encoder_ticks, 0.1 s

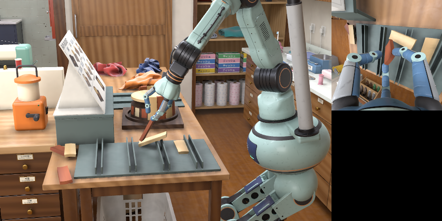R joints -40 14 107 -47 46 -89, 450 235 149, 45 -19 -87, -82 30 -49, 32, tips 0 -20 143, 23 10 145, -25 10 145. Torso joints 180. Base. Camera 464 1737 633, -4 -95 -30, -100 4 0
1597,2203,3262,1510,2576,1034,32,0,-20,143,23,10,145,-25,10,145,180,0,0,2048

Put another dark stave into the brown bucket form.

1656,2205,3224,1603,2634,1048,17,0,-20,143,13,8,142,-14,8,141,180,0,0,2048
